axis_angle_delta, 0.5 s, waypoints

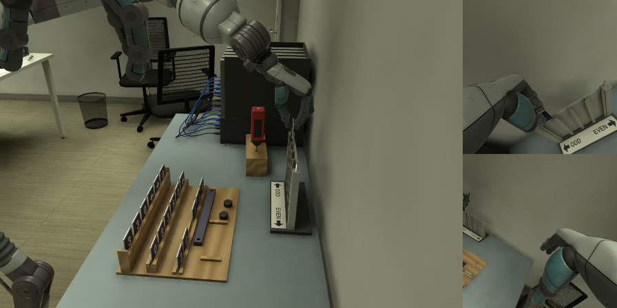R 605 -339 1339, 0 0 -100, 100 0 0, 119, tips 21 -14 152, 30 130 154, 6 130 155. L 901 247 1024, 5 1 -100, -100 1 -5, 0, tips 21 -48 153, 29 -68 155, 6 -69 154. Base. Camera 808 -720 1433, -7 88 -47, 100 8 0

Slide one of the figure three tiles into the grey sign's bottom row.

right position: 0.0 0.0 0.0; thumb: 0.0 0.0 0.0
left position: 0.2 0.1 -0.5; rotation: -0.47 -0.14 0.87 2.2; gripper: 0.0; thumb: 0.2 -1.3 -0.5; index: 0.0 1.1 -0.4; middle: 0.1 0.5 -0.3
base: 0.0 0.0 0.0
